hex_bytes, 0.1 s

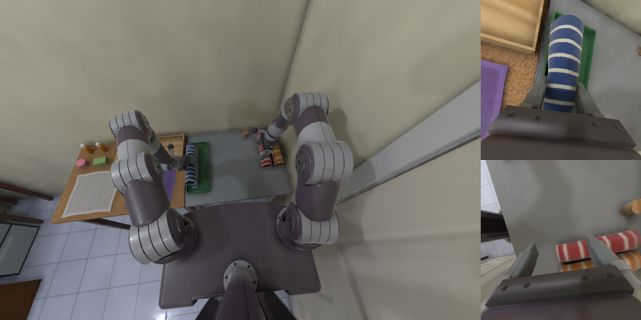R 109 750 481, -31 95 -4, -8 1 100, 94. L -298 838 459, 17 85 50, 96 -26 13, 54. Base. Camera 914, 0 87 49, 100 0 0

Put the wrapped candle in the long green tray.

8008008008008008000007D585E85680080080087D800800800
